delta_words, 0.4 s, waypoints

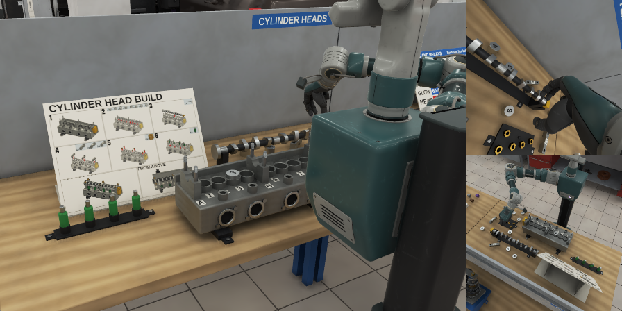R 281 460 1336, 25 96 14, -40 -3 92, 46, tips 15 16 124, 24 77 126, 6 77 126, -10 40 66, -21 39 59. Base. Camera 640, 1 42 91, 100 -3 0

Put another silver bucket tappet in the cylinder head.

R right 101 down 16 away 115 tipnear 2 cw 12 tipleft 4 open 1t500499500i500500500m500500500r500500499l500500500
